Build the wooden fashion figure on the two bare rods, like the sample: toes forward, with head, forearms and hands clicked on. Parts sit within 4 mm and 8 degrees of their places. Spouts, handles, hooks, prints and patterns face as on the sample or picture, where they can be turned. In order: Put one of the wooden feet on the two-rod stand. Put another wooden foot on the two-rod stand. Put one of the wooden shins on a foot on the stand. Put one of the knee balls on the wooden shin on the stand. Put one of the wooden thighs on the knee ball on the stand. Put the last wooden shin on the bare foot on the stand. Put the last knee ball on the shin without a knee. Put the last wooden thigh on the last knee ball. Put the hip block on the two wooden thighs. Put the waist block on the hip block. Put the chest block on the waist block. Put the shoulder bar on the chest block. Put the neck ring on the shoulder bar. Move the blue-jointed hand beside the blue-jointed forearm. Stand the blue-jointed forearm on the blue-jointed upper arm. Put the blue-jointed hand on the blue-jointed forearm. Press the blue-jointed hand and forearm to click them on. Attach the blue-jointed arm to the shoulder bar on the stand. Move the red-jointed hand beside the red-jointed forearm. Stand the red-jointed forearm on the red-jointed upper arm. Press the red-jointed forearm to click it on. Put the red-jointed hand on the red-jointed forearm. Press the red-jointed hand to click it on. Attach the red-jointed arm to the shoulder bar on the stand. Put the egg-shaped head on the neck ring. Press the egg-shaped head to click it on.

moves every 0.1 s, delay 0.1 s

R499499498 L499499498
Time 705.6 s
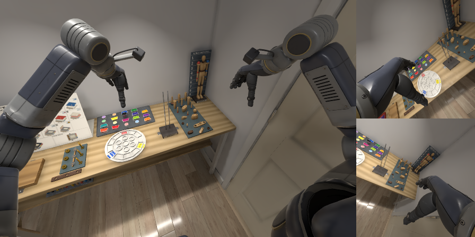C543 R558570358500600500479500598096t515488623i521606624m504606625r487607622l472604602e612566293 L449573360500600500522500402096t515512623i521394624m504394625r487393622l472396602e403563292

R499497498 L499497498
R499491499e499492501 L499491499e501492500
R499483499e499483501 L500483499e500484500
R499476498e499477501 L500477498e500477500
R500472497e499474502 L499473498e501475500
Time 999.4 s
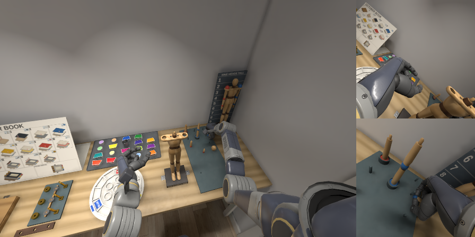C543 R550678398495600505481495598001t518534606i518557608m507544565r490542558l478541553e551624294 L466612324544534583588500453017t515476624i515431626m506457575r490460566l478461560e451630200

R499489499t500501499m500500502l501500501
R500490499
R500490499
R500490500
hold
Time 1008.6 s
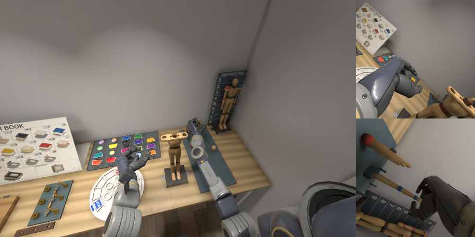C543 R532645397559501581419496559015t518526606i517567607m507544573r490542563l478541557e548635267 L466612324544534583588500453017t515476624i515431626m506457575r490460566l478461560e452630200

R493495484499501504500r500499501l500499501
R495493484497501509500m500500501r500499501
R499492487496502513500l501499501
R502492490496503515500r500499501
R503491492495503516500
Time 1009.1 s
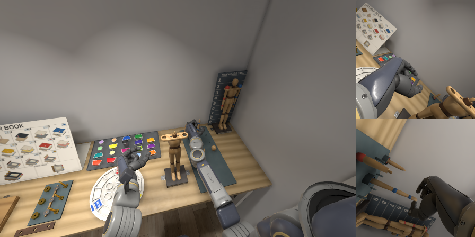C543 R530642390559512580421488560015t518526606i517568608m506544574r490541565l478540559e547636260 L466612324544534583588500453017t515476624i515431626m506457575r490460566l478461560e452630200

R503492492495503516500
R504492492495503516500
R505492491495502516500
R504492491495502517500
R504492492495503517500
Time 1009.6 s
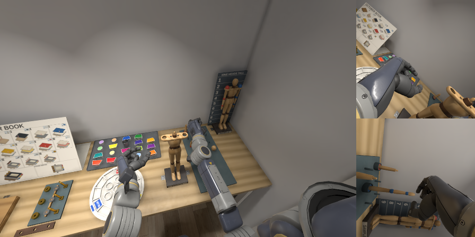C543 R531639385556536575430472566015t518526606i517568608m506544574r490540566l479539559e548636258 L466612324544534583588500453017t515476624i515431626m506457575r490460566l478461560e452630200

R504492492495503516500
R504492492495503516500
R505492492495503517500
R505492491495502516500
R505492491495502516500
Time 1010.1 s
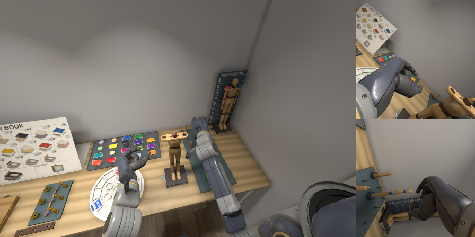C543 R533636381545559567445459573015t518526606i517568608m506544574r490540566l479539559e548636257 L466612324544534583588500453017t515476624i515431626m506457575r490460566l478461560e452630200

R505492492495503516500
R505493492495503516500
R505493492495503516500
R505493492494502517500
R505492492495502517500
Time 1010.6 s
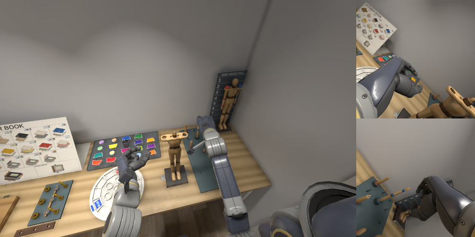C543 R535633377527576559463452579015t518526606i517568608m506544574r490540566l479539559e548636256 L466612324544534583588500453017t515476624i515431626m506457575r490460566l478461560e452630200

R505492492495503516500
R505493491495503515500
R505494492495502515500
R505495492495502514500
R504495494497502511500
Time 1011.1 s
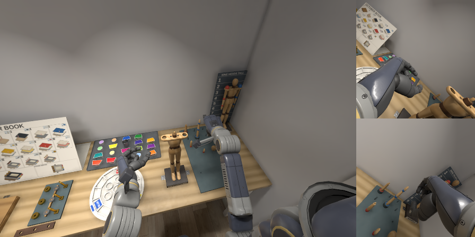C543 R537630372504586550481451585015t518526606i517568608m506544574r490540566l479539559e548636257 L466612324544534583588500453017t515476624i515431626m506457575r490460566l478461560e452630200

R502496496498501507500
R501498498
R501499499500500501500
R500500499
hold
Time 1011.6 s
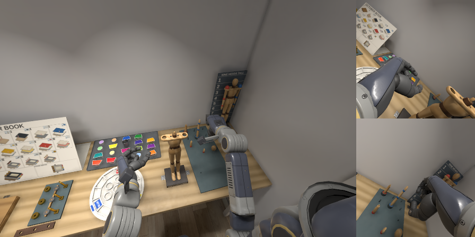C543 R538629371494588547488453587015t518526606i517568608m506544574r490540566l479539559e548636258 L466612324544534583588500453017t515476624i515431626m506457575r490460566l478461560e452630200

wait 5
Rt500500501i500501502
Rt500494509i498509511
Rt500481517i497523517
Rt500469516i498530514
Rt500470508i500524505
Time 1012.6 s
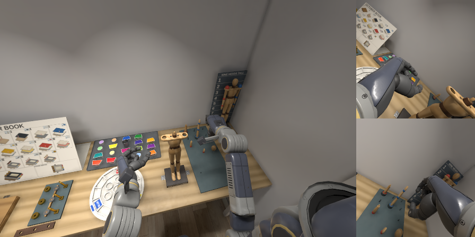C543 R538629371494588547488453587026t518520615i515578619m506544574r490540566l479539559e548636258 L466612324544534583588500453017t515476624i515431626m506457575r490460566l478461560e452630200

Rt498479500i501514499
Ri501507498
Rt498496499
hold
hold
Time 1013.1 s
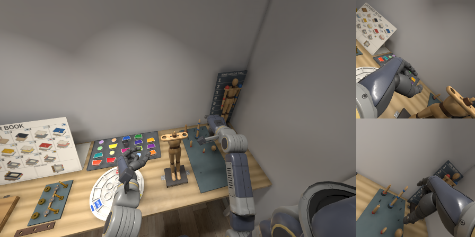C543 R538629371494588547488453587072t515488623i515605623m506544574r490540566l479539559e548636258 L466612324544534583588500453017t515476624i515431626m506457575r490460566l478461560e452630200

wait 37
R499500500t500502501i500498501
R496500507t500514501i500484502
R493500516t500517501i500482502
R489500529i500485501
R486501541500501500500t500511500i500489500
R483501547t500513500i500489500
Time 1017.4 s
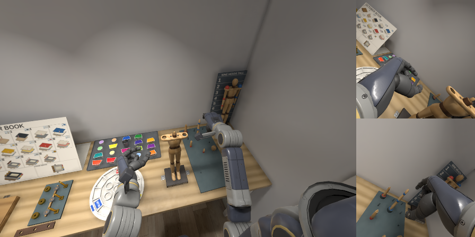C543 R535629378494588547488453587048t515504624i515588626m506544574r490540566l479539559e547635265 L466612324544534583588500453017t515476624i515431626m506457575r490460566l478461560e451630201

R483501549500500500500t500513500i500489500
R483501547t500511500i500489500
R484501542t500509500i500489500
R489500531t500508500i500494500
R493499520t500501500i500498500
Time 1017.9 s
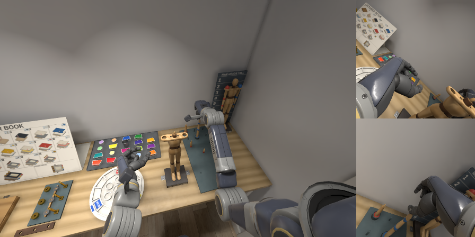C543 R526631404494589546489454588023t515520624i515572626m506544574r490540566l479539559e543628287 L466612324544534583588500453017t515476624i515431626m506457575r490460566l478461560e452630200

R496499509t500503499i500493498m500500499r500500499l500500499
Rt500502500i500498500m500500499r500500501l500500501
Rt500502500i500497500r500501500l500500501
Rt500506499i500495499m500500498r500501498l500500499
Rt500501500i500499500m500500501r500501500l501500500
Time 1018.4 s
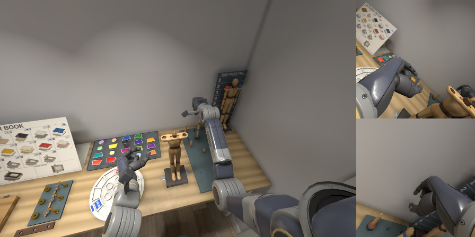C543 R524631409494588546489453588016t515525624i516567625m506544573r490540566l478539560e542626291 L466612324544534583588500453017t515476624i515431626m506457575r490460566l478461560e452630200

Rt500501500i500502500r500500501
R500501499i499504501
R500508499
R500518499
R500530499
